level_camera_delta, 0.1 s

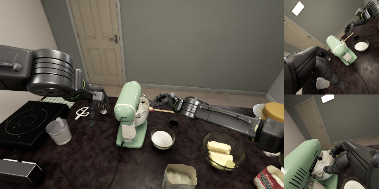R 64 429 522, -80 53 27, 32 0 95, 38, tips 13 14 105, 17 64 106, 4 64 105, -10 63 102, -23 66 92. L -132 296 318, 0 100 0, -18 0 -98, 81, tips 13 10 103, 18 -89 104, 3 -90 105, -11 -90 102, -24 -88 86. Camera 717, 0 59 81, 100 0 0

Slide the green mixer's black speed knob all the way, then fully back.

R484507524501501502492t500502500i500498500m500499500r500500500l500499500 L500500500
